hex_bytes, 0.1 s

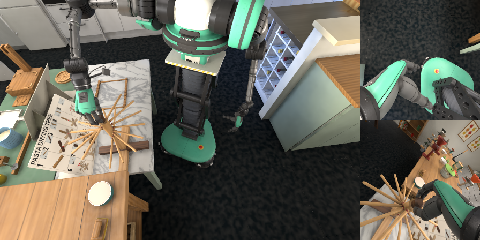R -368 595 394, 0 100 0, 12 0 -99, 24, tips 15 26 124, 24 65 125, 7 67 124, -10 43 56, -22 42 51. L 317 1061 625, -61 72 32, -38 -62 68, 96, tips 15 12 123, 21 -106 124, 4 -106 125, -13 -107 122, -28 -104 102. Base. Camera 1718, -3 85 53, 100 3 0

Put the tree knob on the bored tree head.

800800800800800800E79800800800800800800800800800800800800800800800800800800800800800000800800800800800800800800800800800800800800800800800800
